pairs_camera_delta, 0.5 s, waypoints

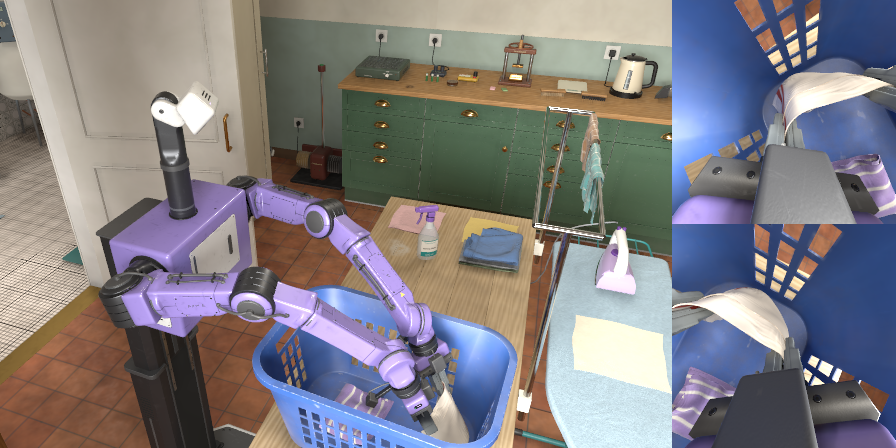R 216 469 1301, 44 82 36, 19 31 -93, 7. L 266 412 1392, 39 88 26, -85 45 -28, 6. Base. Camera 2032, -1 -85 -53

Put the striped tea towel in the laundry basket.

R: position x=-13 y=+34 z=+28 rotation rx=-0.2 ry=-0.3 rz=+0.4 grip=+1 | L: position x=-13 y=+34 z=+28 rotation rx=+0.5 ry=-0.5 rz=+0.0 grip=-1 | base forward=+0 left=+0 turn_left=+0.0
